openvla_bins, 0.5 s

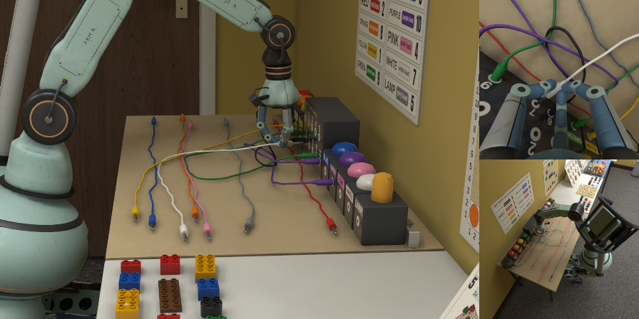R 95 -44 1854, 4 95 30, -35 -27 90, 7, tips 0 -14 146, 7 9 144, -5 8 142. Base. Camera 1292, 1 -96 -29

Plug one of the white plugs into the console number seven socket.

139 130 130 125 126 134 12 128 128 128 128 128 128 128 128 128 128 128 128
